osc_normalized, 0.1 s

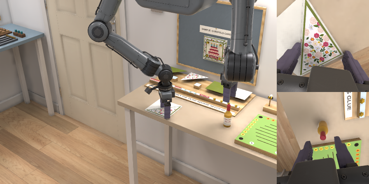R 162 -183 157, 0 1 -100, 100 0 0, 50. L 80 113 18, 0 0 -100, -69 -72 0, 94. Base. Camera -1146 -764 963, 67 57 -48, 63 -77 -4

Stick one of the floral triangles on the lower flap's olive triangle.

[0.000, 0.000, 0.000, 0.000, 0.000, 0.000, -0.07, -0.028, -0.028, 0.007, 0.000, 0.000, 0.000, -1.00, 0.000, 0.000, 0.000]
